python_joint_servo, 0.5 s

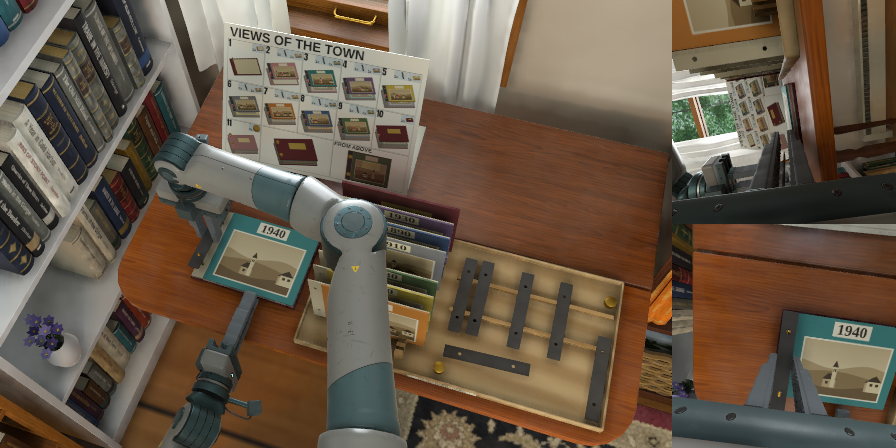R joints 88 23 -89 71 -91 89 86, 734 -136 54, 0 0 -100, -62 -78 0, 23. L joints 15 3 -54 112 -25 -38 -57, 574 -174 30, 80 -59 -6, -4 4 -100, 12. Torso joints 572. Base. Camera -27 -204 1305, 48 -12 -87, -32 -94 -4
right.servo_j([1.535, 0.409, -1.548, 1.234, -1.594, 1.550, 1.494])
right.gripper.move(0.023)
left.servo_j([0.254, 0.047, -0.939, 1.948, -0.430, -0.668, -0.997])
left.gripper.move(0.012)
torso.move(0.572)
base.move(0.000, 0.000, 0.000)

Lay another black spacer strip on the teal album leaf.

right.servo_j([1.505, 0.405, -1.563, 1.232, -1.620, 1.520, 1.495])
right.gripper.move(0.038)
left.servo_j([0.254, 0.047, -0.939, 1.949, -0.430, -0.669, -0.998])
